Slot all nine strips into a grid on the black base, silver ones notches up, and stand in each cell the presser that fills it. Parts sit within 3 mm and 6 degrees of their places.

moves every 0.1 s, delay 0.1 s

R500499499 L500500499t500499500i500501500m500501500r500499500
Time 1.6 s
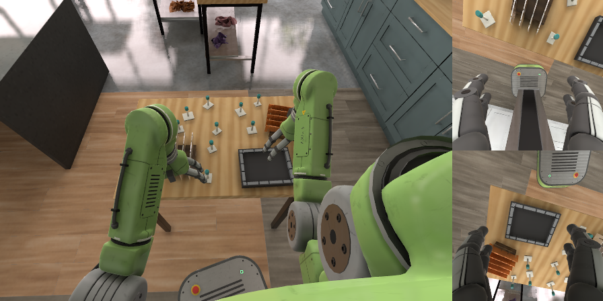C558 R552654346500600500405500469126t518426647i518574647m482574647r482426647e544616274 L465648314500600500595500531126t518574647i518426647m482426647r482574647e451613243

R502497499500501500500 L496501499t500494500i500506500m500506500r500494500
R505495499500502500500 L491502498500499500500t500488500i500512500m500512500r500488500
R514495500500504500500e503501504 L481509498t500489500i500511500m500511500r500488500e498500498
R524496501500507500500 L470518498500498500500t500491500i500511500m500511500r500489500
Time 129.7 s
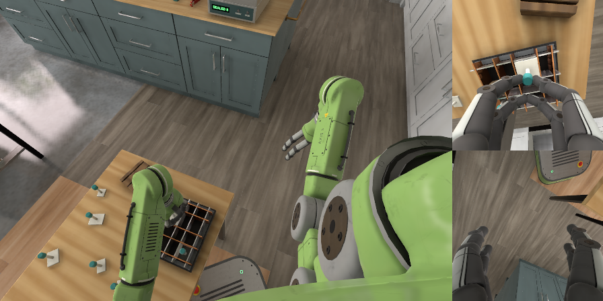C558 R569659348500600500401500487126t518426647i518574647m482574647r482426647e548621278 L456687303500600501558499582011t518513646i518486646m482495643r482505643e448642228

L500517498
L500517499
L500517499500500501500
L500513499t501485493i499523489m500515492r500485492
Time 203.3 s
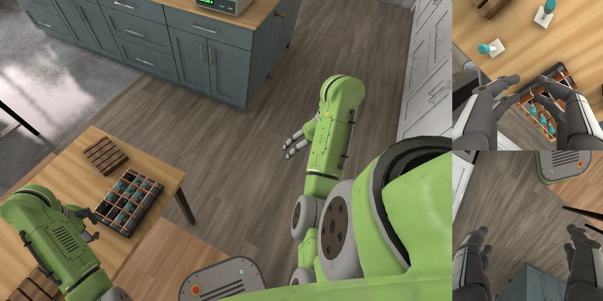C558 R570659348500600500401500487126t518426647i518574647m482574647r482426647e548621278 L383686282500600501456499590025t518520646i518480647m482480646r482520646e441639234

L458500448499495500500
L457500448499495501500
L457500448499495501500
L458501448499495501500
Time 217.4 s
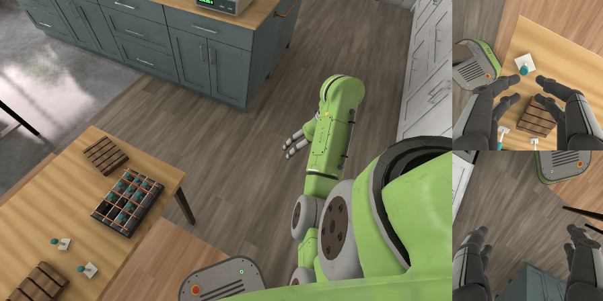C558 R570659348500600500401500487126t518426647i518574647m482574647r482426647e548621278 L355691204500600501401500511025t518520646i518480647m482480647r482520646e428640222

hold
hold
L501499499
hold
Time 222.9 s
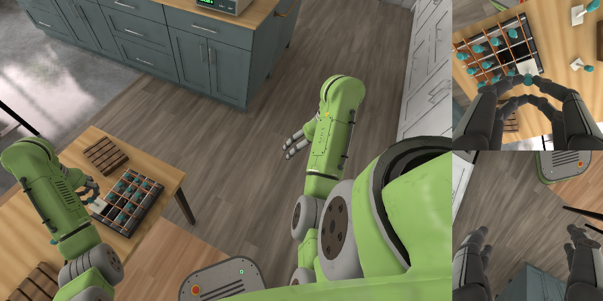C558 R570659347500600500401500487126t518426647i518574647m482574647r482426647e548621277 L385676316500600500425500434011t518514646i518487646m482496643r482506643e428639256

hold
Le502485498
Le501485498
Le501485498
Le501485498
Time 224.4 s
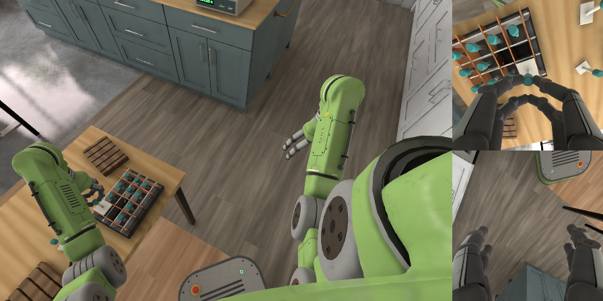C558 R570659347500600500401500487126t518426647i518574647m482574647r482426647e548621278 L386683316500600500426500432011t518514646i518487646m482496643r482506643e429641255

L501505499
L500504499
L500503499
hold
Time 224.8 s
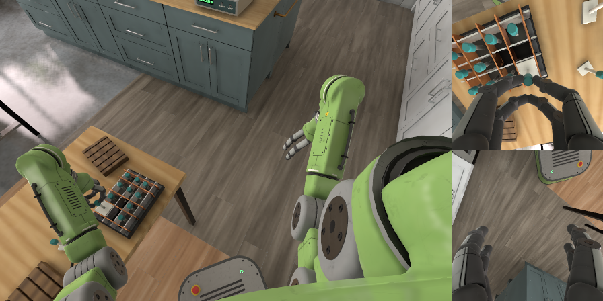C558 R570659347500600500401500487126t518426647i518574647m482574647r482426647e548621278 L386685316500600500426500432011t518514646i518487646m482496643r482506643e429642255

hold
hold
L500505499
L500512499
L500517499
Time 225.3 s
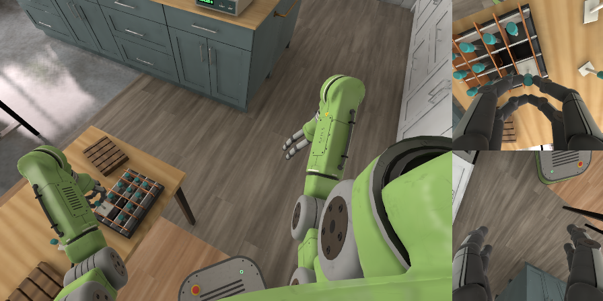C558 R570659347500600500401500487126t518426647i518574647m482574647r482426647e548621278 L386688316500600500426500432011t518514646i518487646m482496643r482506643e429642254

L500518499
L501515499
L501512498t501484493i500523490m500515492r500485492
L500507499t500495498i500508497m500505498r500495498
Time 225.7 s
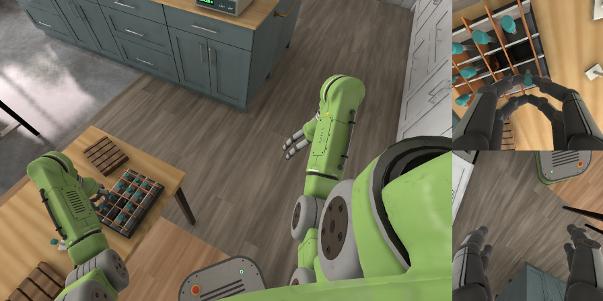C558 R570659347500600500401500487126t518426647i518574647m482574647r482426647e548621278 L386694315500600500426500432012t518514646i518487646m482496643r482506643e430643253

L500503499t500501500i500499500m500499500r500501500
L500501499t500501500m500499500r500501500
Lt500501500i500498500m500499500r500501500
Lt500502500i500498500m500498500r500502500
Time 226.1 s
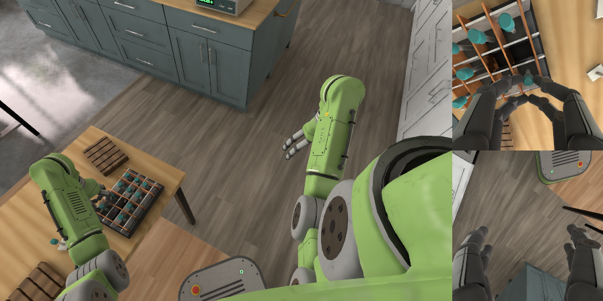C558 R570659347500600500401500487126t518426647i518574647m482574647r482426647e548621278 L386695316500600500426500432017t518516646i518484647m482494644r482509644e430643253

Lt500503500i500498500m500498500
hold
L501497499t500501500i500498500m500492501r500505501
L501492499m500491502r500507502
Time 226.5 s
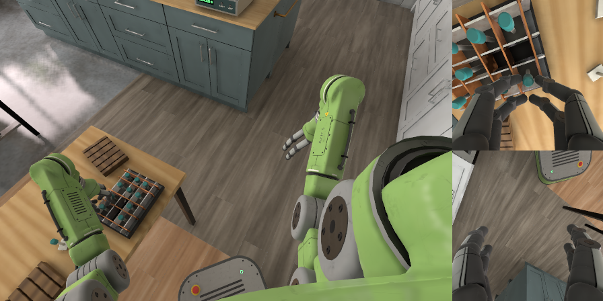C558 R570659347500600500401500487126t518426647i518574647m482574647r482426647e548621278 L386695315500600500426500432021t518519646i518482647m482489644r482512644e430643253

L499486498500498500500t500501500i500497500m500490502r500508502
L494483494500491500500m500493502r500506502
L489482488500483500500r500504501
L483487480500472500500m500497501
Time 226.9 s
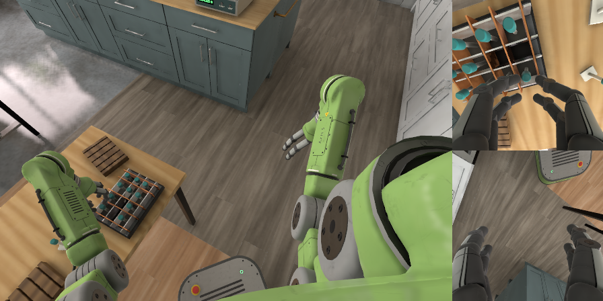C558 R570659347500600500401500487126t518426647i518574647m482574647r482426647e548621278 L384689313500600500435500424024t518520646i518480647m482481646r482519646e429643253

L478491475500464500500
L475495472500460499500r500501500
L474496472500459500500
L474498472500459500500
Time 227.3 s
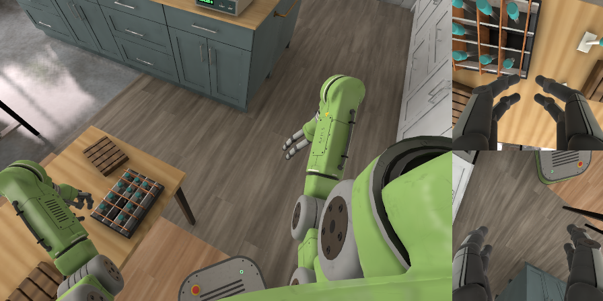C558 R570659347500600500401500487126t518426647i518574647m482574647r482426647e548621278 L374686303500600500483500401025t518520646i518480647m482480647r482520646e426643250

L474499472500459500500
L474500472499459500500
L475501472499459500500
L477501474500461501500
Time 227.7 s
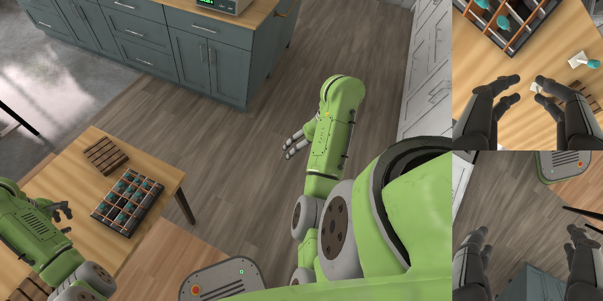C558 R570659347500600500401500487126t518426647i518574647m482574647r482426647e548621278 L362687291501600500547500412025t518520646i518480647m482480647r482520646e423643247

L479502476500465501500
L481503479500469501500
L484504481500474500500
L488504485500479500500
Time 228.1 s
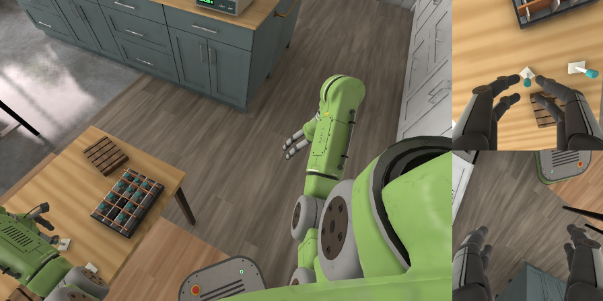C558 R570659347500600500401500487126t518426647i518574647m482574647r482426647e548621278 L355688284500600500576500435025t518520646i518480647m482480647r482520646e420642245

L491505489500485500500
L495505493500491501500
L498504496500495501500
L500502498
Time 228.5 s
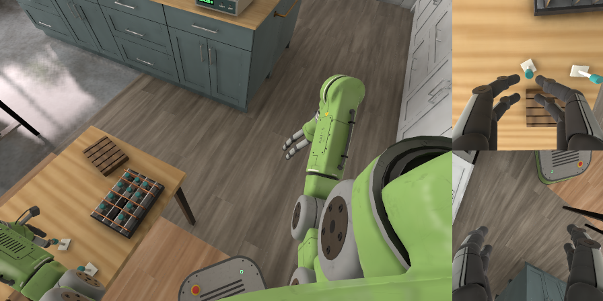C558 R570659347500600500401500487126t518426647i518574647m482574647r482426647e548621278 L353691280500600500586500449025t518520646i518480647m482480647r482520646e419643244

hold
L500499500500500500500
hold
hold
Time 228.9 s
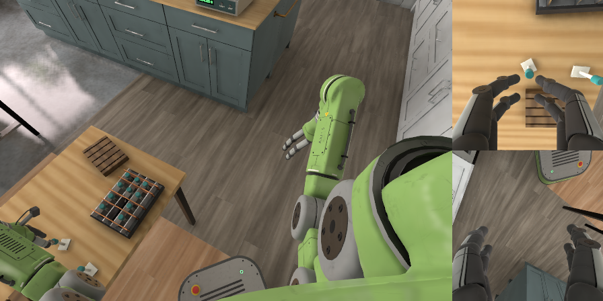C558 R570659347500600500401500487126t518426647i518574647m482574647r482426647e548621278 L352691281500600500586500449025t518520646i518480647m482480647r482520646e419642244

L502503499
L503507498
L503511498
L502512499500499500500
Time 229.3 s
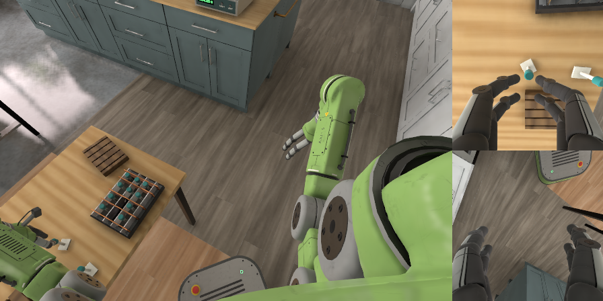C558 R570659347500600500401500487126t518426647i518574647m482574647r482426647e548621278 L353693280500600500586500449025t518520646i518480647m482480647r482520646e419643243

L501511500
L500508499t500498500i500503500m500503500r500498500
L500505499t500496500i500505500m500505500r500496500
Li500505500m500505500r500496500
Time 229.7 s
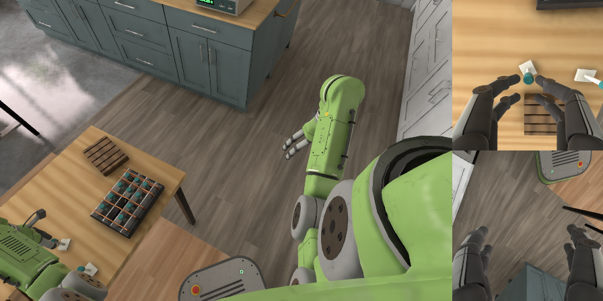C558 R570659347500600500401500487126t518426647i518574647m482574647r482426647e548621278 L353697280500600500586500450020t518518646i518482647m482482647r482519646e420643243

L501500499t500496500i500505500m500505500r500496500
Lt500496500i500505500m500505500r500496500
Lt500501500i500501500r500496500
Lt500496498i500509496m500507497r500493497
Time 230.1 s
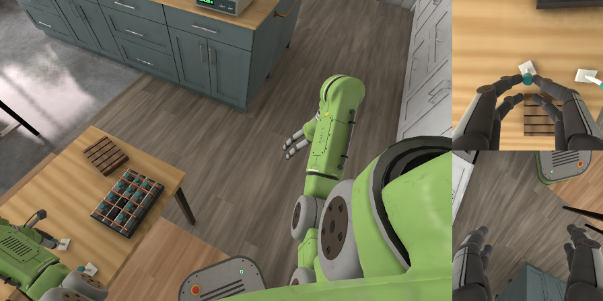C558 R570659347500600500401500487126t518426647i518574647m482574647r482426647e548621278 L353697280500600500586500450016t518516647i518484647m482487647r482514646e420643243

Lt500485493i500522489m500519490r500481491
L500494499t501476488i500532481m500529482r500472483
L500485499t501474487i500535480m500527483r500473484
L500471500t500475487i500535479r500474484
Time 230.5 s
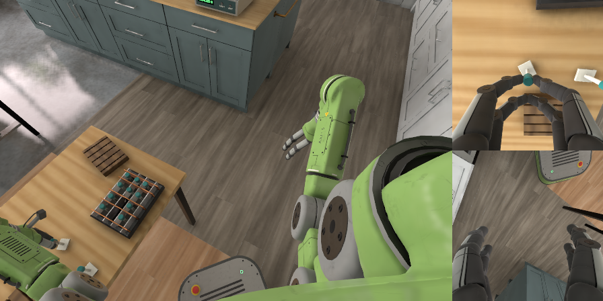C558 R570659347500600500401500487126t518426647i518574647m482574647r482426647e548621278 L353695280500600500586500450011t519514646i518487645m482496642r482506642e420643243

L503461501500501500500
L511458507500503500500t500478489i500532483m500522487r500478487
L522462516500506500500t500476487i500534480m500525484r500476485
L535471527499509499500t500476488i500534481m500524485
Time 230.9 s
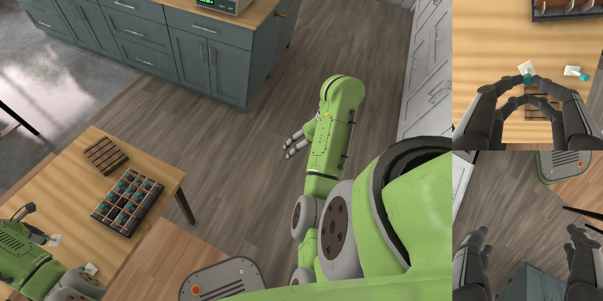C558 R570659347500600500401500487126t518426647i518574647m482574647r482426647e548621278 L357679283499600501584501446011t519514646i518487646m482496642r482506642e420642245

L545481535499512499500t500477488r500476486
L551488540500513499500
L553492540500514499500
L551495538500513499500i500533482m500523486r500477487
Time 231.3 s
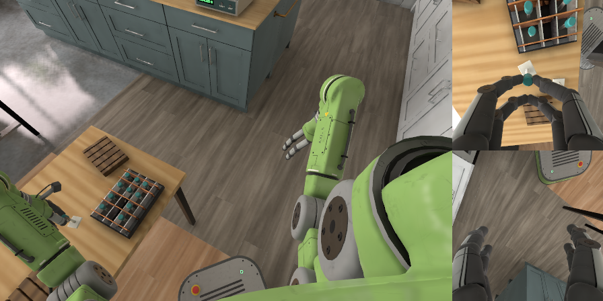C558 R570659347500600500401500487126t518426647i518574647m482574647r482426647e548621278 L376673298499600500574500432011t519514646i518487646m482496642r482506643e427639248

L547498535500512499500
L540501531501511499500
L534503526501510499500
L527505520501507499500t500478489i501532483m500522487r500478487
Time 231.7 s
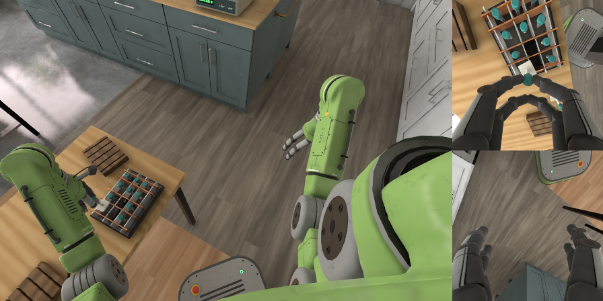C558 R570659347500600500401500487126t518426647i518574647m482574647r482426647e548621278 L395674312500600500561500421011t519514646i518487646m482496643r482506643e433639251

L521506515500505500500t500481491i501528486m500519490r500481490
L512507508500503500500t500484493i501524489m500515493r500486493
L505506503t500490496i501516494m500507497r500494497
L501503500t500491497i501514495m500506498r500495498
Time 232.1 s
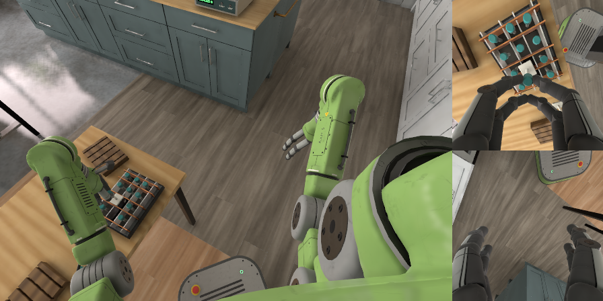C558 R570659347500600500401500487126t518426647i518574647m482574647r482426647e548621278 L399677315499600499558500419012t519514646i518486646m482495643r482506643e434640252

Li501514494e503488495
L500500498i501514494m500506497
hold
Li501513495m500505497r500495498
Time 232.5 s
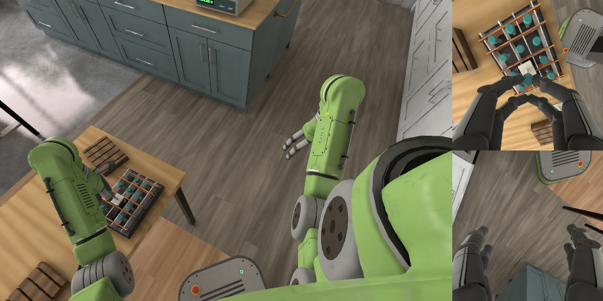C558 R570659347500600500401500487126t518426647i518574647m482574647r482426647e548621278 L399677315500600500558500419013t519515646i518486646m482495643r482507644e434641252

Lt500491496i501513495m500504498
L501501499501501500500i501512495r500496498
L503503498501503500500i501512495
L504506497i501512495
L503509497i502513495m500505498r500495498
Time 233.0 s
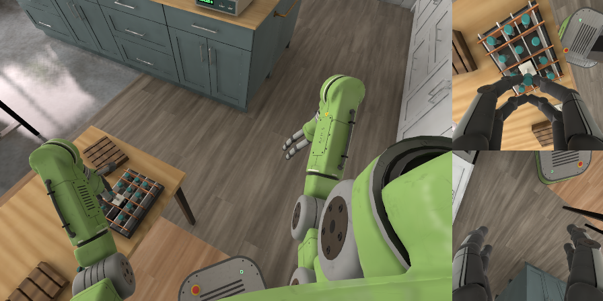C558 R570659347500600500401500487126t518426647i518574647m482574647r482426647e548621278 L400678315500600500556500417013t519514646i518486646m482495643r482507644e435642251

L501510498i502514495
L500510499i502514495
L500509500i502514494
L500508499i502514494
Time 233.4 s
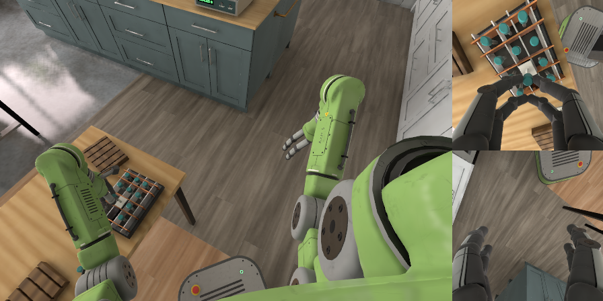C558 R570659347500600500401500487126t518426647i518574647m482574647r482426647e548621278 L400683315500600500556500417013t519515646i518486646m482495644r482507644e436643250

L500506499500501500500i502513495
L500505499t500490496i502513495
L500503499i502513495
Li502513495
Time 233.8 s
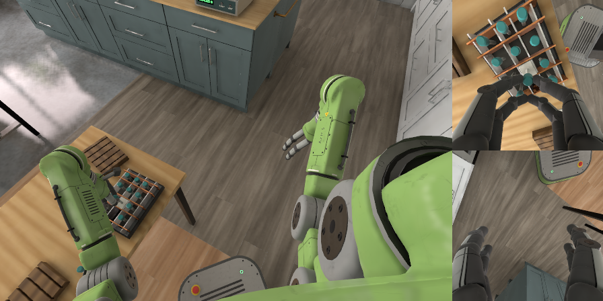C558 R570659347500600500401500487126t518426647i518574647m482574647r482426647e548621278 L400685315500600500555500417013t519515646i518486646m482495644r482507644e436644250

L500500499i502513495
Li502513495
Li502513495
Li502513495
L500504499i502513495
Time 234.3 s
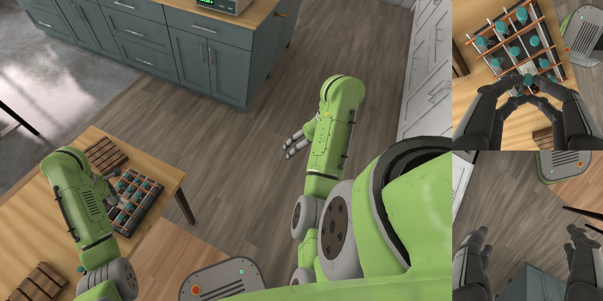C558 R570659347500600500401500487126t518426647i518574647m482574647r482426647e548621278 L400685315500600500555500417013t519515646i518486646m482495644r482507644e436644250

L500510499i502513495
L500516499i503513495
L500518499i503513495
L501517499i503514494m500506497r500494497
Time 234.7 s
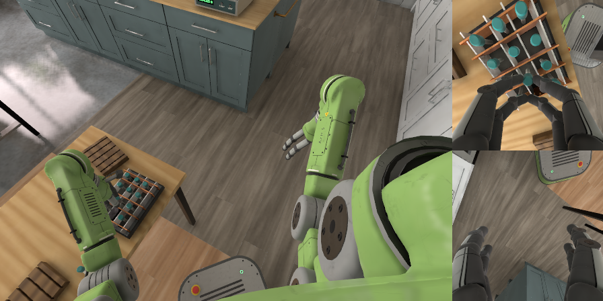C558 R570659347500600500401500487126t518426647i518574647m482574647r482426647e548621278 L400691315500600500555500417013t519515646i518486646m482495644r482507644e436645249

L501513499i502514495m500507497r500493497
L500507499t500496499i501506498m500503499r500497499
L500503499t500501500i500499500m500499500r500501500
L500501499i500499500
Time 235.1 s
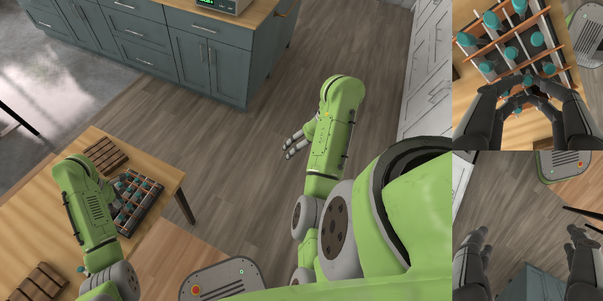C558 R570659347500600500401500487126t518426647i518574647m482574647r482426647e548621278 L400695315500600500555500417015t519516646i518485647m482494644r482508644e437645248

Lt500502500i500498500m500498500r500502500
Lt500502500i500498500m500497500r500502500
Lt500503500i500497500m500497500r500503500
Lt500502500m500495501r500504501
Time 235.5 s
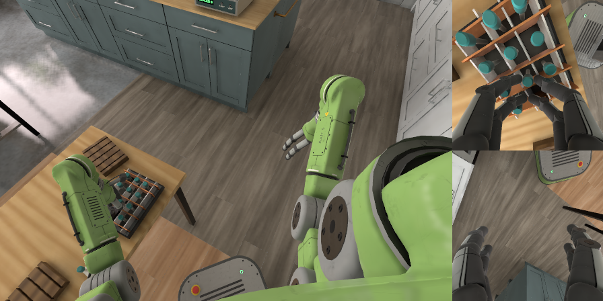C558 R570659347500600500401500487126t518426647i518574647m482574647r482426647e548621278 L400695315500600500555500417019t519518646i518483647m482491644r482510644e437645248

L500498499m500493502r500506502
L500494499m500492502r500506502
L500489498t500501500i500498500m500492502r500507502
L498484493500505500500
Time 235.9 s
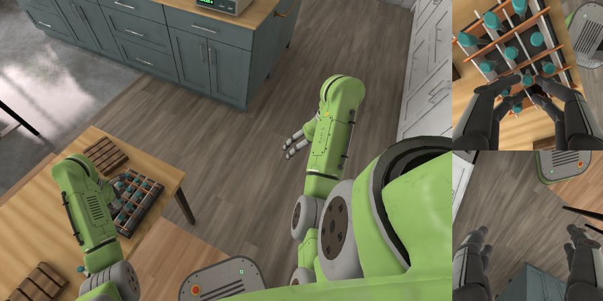C558 R570659347500600500401500487126t518426647i518574647m482574647r482426647e548621278 L400693315500600500555500417022t519519646i518481647m482483646r482517646e437645248

L495482487500512500500t500501500
L491485477500521500500t500501500m500498500r500502500
L489490469500529500500
L487494463499535500500r500501500
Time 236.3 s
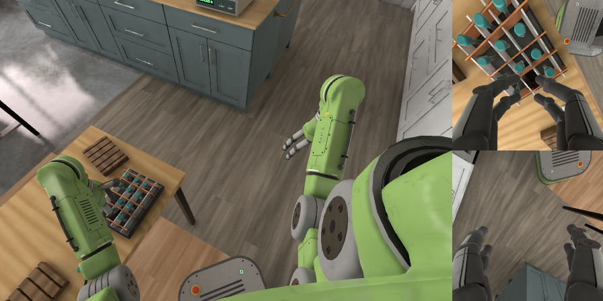C558 R570659347500600500401500487126t518426647i518574647m482574647r482426647e548621278 L397687307500600501531501405025t519520646i518480647m482480646r482520646e438645244

L485496461499538500500
L485498460499539500500
L485499460499539500500
L485501460499538500500
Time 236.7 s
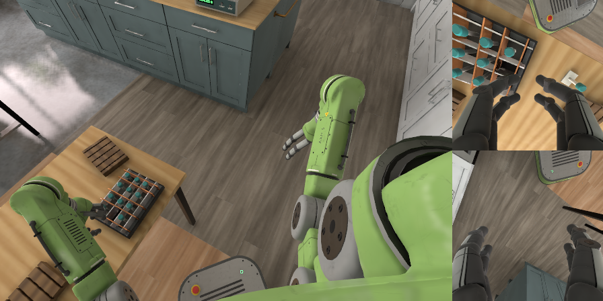C558 R570659347500600500401500487126t518426647i518574647m482574647r482426647e548621278 L391686291500600501478501403025t519520646i518479647m482480646r482520646e441645236

L485502461499537500500
L487503464499534500500
L489503468499531501500
L490504473499526501500
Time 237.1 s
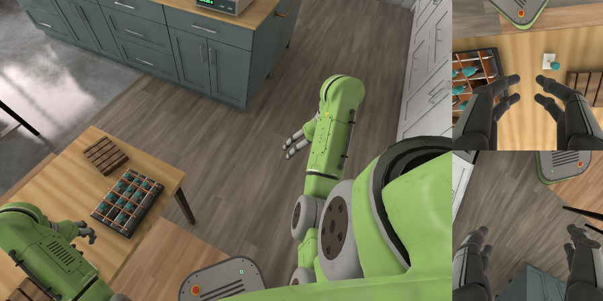C558 R570659348500600500401500487126t518426647i518574647m482574647r482426647e548621278 L385687275500600500431500428025t519520646i518479647m482480646r482520646e444644231

L491504477500522501500
L493505481500518500500
L495505485499514500500
Re500501500 L497505491499508500500e503495498
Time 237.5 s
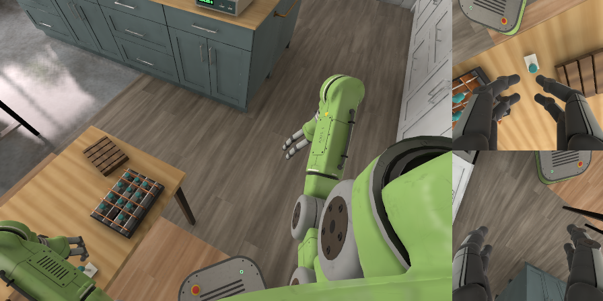C558 R570659348500600500401500487126t518426647i518574647m482574647r482426647e548621278 L382689269501600500417501444025t519520646i518479647m482480646r482520646e446643229

L498505495500504501500
L500503497
hold
L500499499500500500500
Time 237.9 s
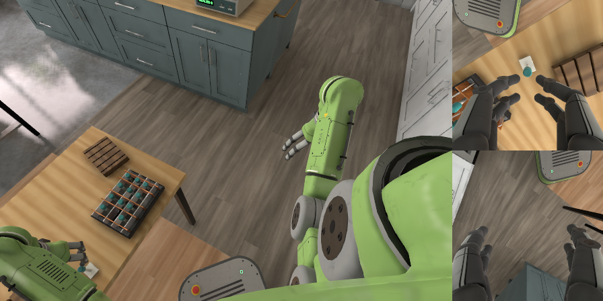C558 R570660348500600500401500487126t518426647i518574647m482574647r482426647e548622278 L382692268500600500415500447025t519520646i518479647m482480646r482520646e446643229

hold
hold
L501504498e501507499
L502508497500499500500
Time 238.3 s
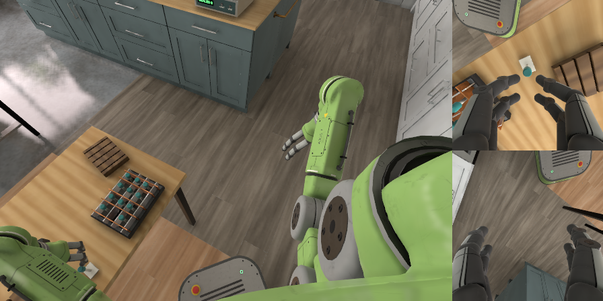C558 R570659348500600500401500487126t518426647i518574647m482574647r482426647e548622278 L382691268500600500415500448025t519520646i518479647m482480646r482520646e446644229

L502511497
L501511498
L501512498
L500509499t500498500i500503500m500502500r500498500
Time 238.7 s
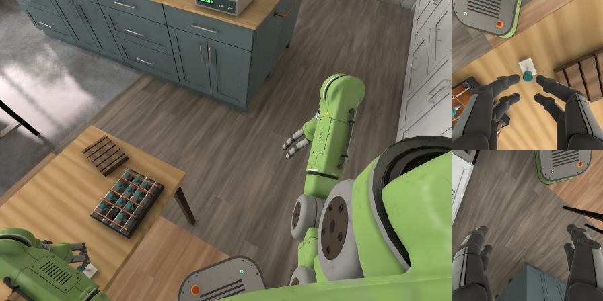C558 R570658348500600500401500487126t518426647i518574647m482574647r482426647e548621278 L382695267500600500415500447025t519520646i518479647m482480646r482520646e447645228

L500505499t500495500i500506500m500504500r500496500
L500502499m500504500r500496500
Lt500495500i500506500m500504500r500495500
Lt500495500m500504500r500495500
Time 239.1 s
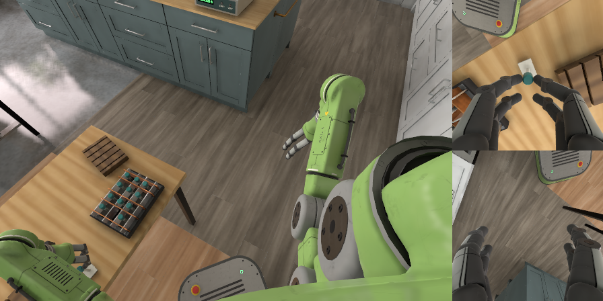C558 R570658348500600500401500487126t518426647i518574647m482574647r482426647e548621278 L382697267500600500415500447015t519516647i518484647m482484646r482515646e447645228

Lt500501500i500501499m500504500r500495500
Lt500495498i500509497m500506498r500494498
Lt500486494i500522490m500518492r500483492
L500495499t500477489i500532483m500527485r500474485
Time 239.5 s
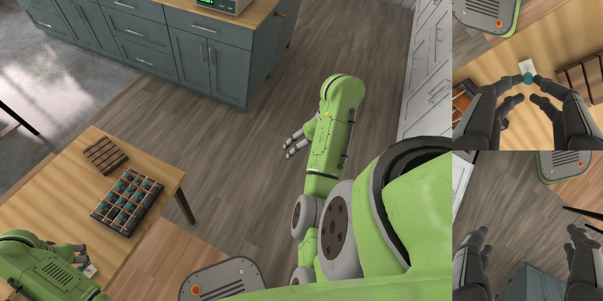C558 R570658348500600500401500487126t518426647i518574647m482574647r482426647e548621278 L382697267500600500415500447013t519515647i518486647m482492644r482507644e447645228

L500487499i500531483
L500474499m500519489r500481489
L500465500500499500500t500480491i500529485m500517491r500482491
L502462503500495500500r500483491
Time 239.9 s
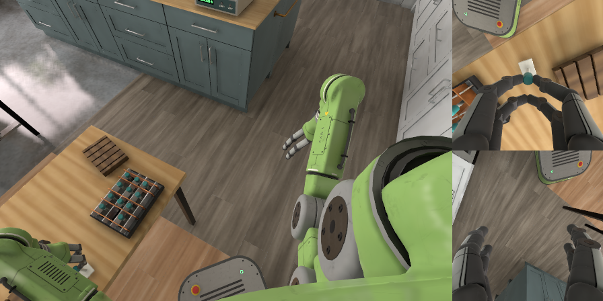C558 R570658348500600500401500487126t518426647i518574647m482574647r482426647e548621278 L382688267500600500416500446011t519514646i518487647m482495643r482505643e447643229

L503464508500489500500t500481491i500528486m500516491
L505472517500478499500i500527487m500516492r500484492
L507480525500469499500t500482492i500526487m500515493r500485492
L509487529500463499500m500514493
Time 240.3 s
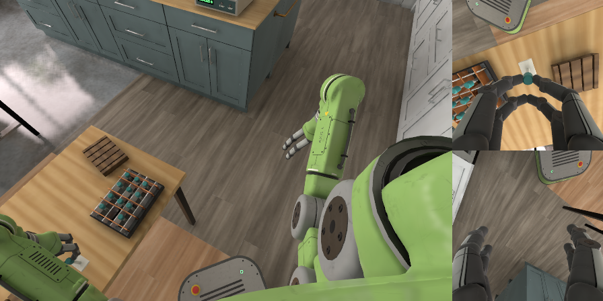C558 R569658348500600500401500487126t518426647i518574647m482574647r482426647e548621278 L385675275500600500439500421012t519514646i518486647m482494643r482505643e443640231

L509490530500461500500t500483492i500525488r500486493
L509493530500461500500m500513493
L510495530501461500500r500487493
L510496530501461500500t500483493i500524489
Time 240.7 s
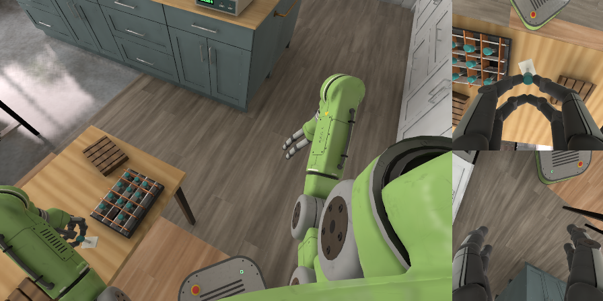C558 R570658347500600500401500487126t518426647i518574647m482574647r482426647e548621278 L389673288499600500490499401012t519514646i518486647m482494643r482505643e439639236

L509497529501461499500
L508499528501463499500
L508500526501466500500
L508501522501471500500t500485493i500523489m500511494r500488494
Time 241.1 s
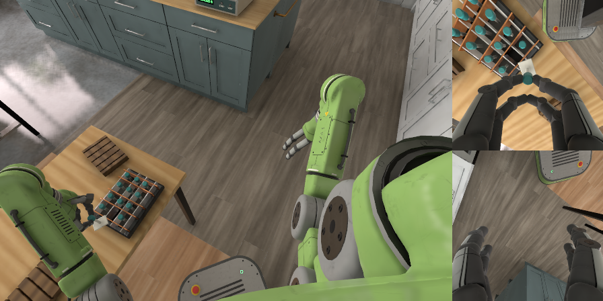C558 R570658347500600500401500487126t518426647i518574647m482574647r482426647e548621278 L392673298500600499534499406012t519514647i518486647m482494643r482505643e436638242

L506502518501475500500i500522490m500510495r500489495
L505504514501480500500r500490495
L504505510501485500500t500486494i500521491
L502506505500491500500
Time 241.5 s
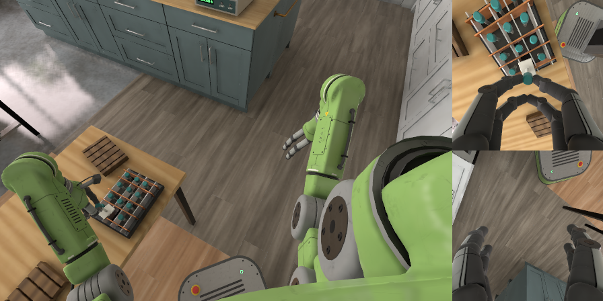C558 R570658347500600500401500487126t518426647i518574647m482574647r482426647e548621278 L394675305500600500562500421012t519514647i518486647m482494643r482505643e435640246

L501506502
L500504500
L500501499501500500500m500510496
hold
